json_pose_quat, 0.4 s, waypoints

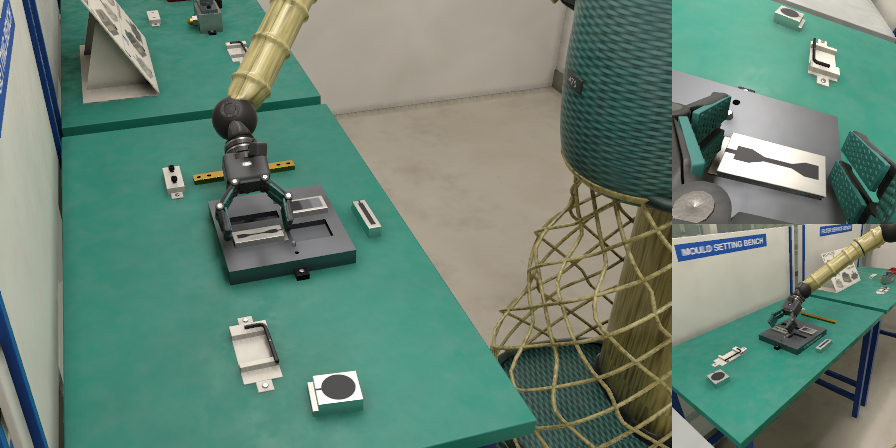R 804 70 61, -9 83 -55, 99 10 0, 99. Camera 873 1239 852, -15 -82 -56, -98 18 0
{"arm": {"position": [0.804, 0.070, 0.061], "rotation": [0.351, -0.590, -0.655, -0.316], "gripper": 0.099}}

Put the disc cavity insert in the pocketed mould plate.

{"arm": {"position": [0.799, 0.099, 0.087], "rotation": [0.348, -0.595, -0.653, -0.314]}}
